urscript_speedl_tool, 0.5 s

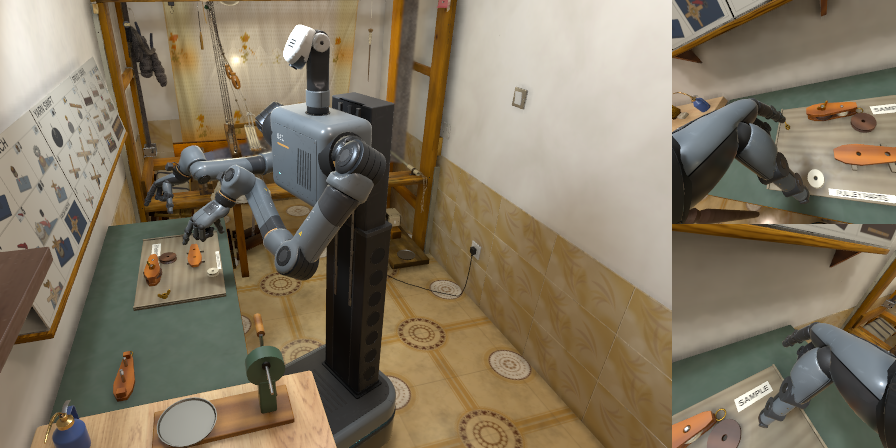R -611 711 1448, -21 90 -37, -82 4 57, 71, tips 17 -13 122, 29 105 124, 6 44 76, -13 40 69. L -397 705 1229, -16 97 20, 72 -2 69, 71, tips 17 13 122, 29 -105 124, 6 -44 75, -13 -40 67. Base. Camera 872, 1 47 88, 100 -2 0

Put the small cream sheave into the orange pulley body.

speedl(in_tool([0.000, 0.000, 0.000, 0.00, 0.00, 0.00]), a=5) # right
rq_move(104) # right
set_thumb([0.000, 0.019, 0.003]) # right
set_index([-0.002, -0.020, 0.004]) # right
set_middle([0.000, 0.001, -0.002]) # right
set_ring([0.000, 0.001, -0.002]) # right
speedl(in_tool([-0.005, 0.011, 0.034, 0.00, 0.00, 0.00]), a=5) # left
rq_move(131) # left
set_thumb([0.000, -0.031, 0.003]) # left
set_index([-0.004, 0.039, 0.003]) # left
set_middle([0.000, 0.000, 0.000]) # left
set_ring([0.000, 0.000, 0.000]) # left
set_base([0.000, 0.000, 0.000])
